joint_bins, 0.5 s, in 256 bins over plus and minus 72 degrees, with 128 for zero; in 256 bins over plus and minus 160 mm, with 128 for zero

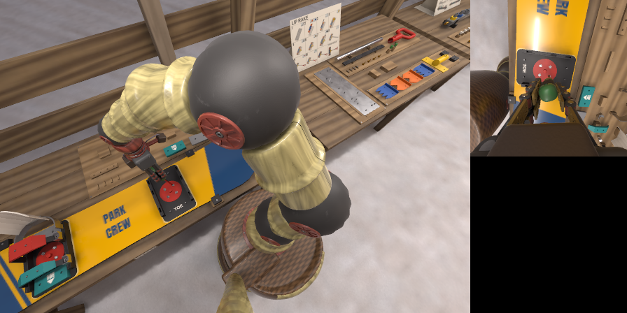R joints -29 -4 31 105 0 48 -66, 435 224 204, 0 0 -100, 100 9 0, 32. Torso joints 220. Base. Camera 29 156 864, 38 -29 -88, -59 -81 0

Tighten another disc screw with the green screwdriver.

126 127 127 128 128 129 83 44 128 128 128 128
